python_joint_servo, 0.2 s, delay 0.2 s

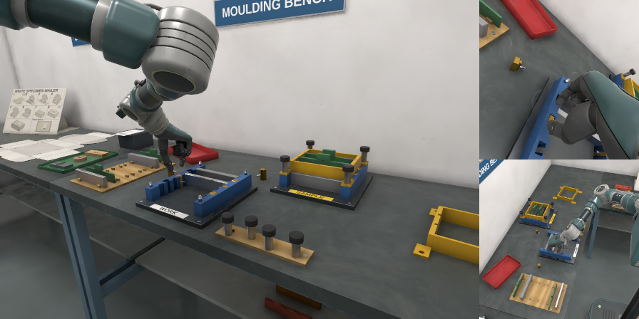R joints 62 46 -95 109 23 -65 82, 521 -109 80, 2 -2 -100, 100 1 2, 16, tips 14 25 124, 15 69 125, 7 45 64, -10 42 57, -22 42 53. Torso joints 790. Base. Camera -46 -713 347, 79 53 -30, 54 -84 -3
arm.servo_j([1.087, 0.799, -1.658, 1.907, 0.396, -1.129, 1.432])
arm.gripper.move(0.016)
arm.move_thumb(0.014, 0.025, 0.124)
arm.move_index(0.015, 0.069, 0.125)
arm.move_middle(0.007, 0.045, 0.064)
arm.move_ring(-0.010, 0.042, 0.057)
arm.move_little(-0.022, 0.042, 0.053)
torso.move(0.790)
base.move(0.000, 0.000, 0.000)

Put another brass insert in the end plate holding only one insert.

arm.servo_j([1.164, 0.593, -1.675, 1.663, 0.557, -0.946, 1.181])
arm.gripper.move(0.019)
arm.move_thumb(0.015, 0.023, 0.124)
arm.move_middle(0.007, 0.043, 0.073)
arm.move_ring(-0.010, 0.041, 0.065)
arm.move_little(-0.022, 0.040, 0.058)
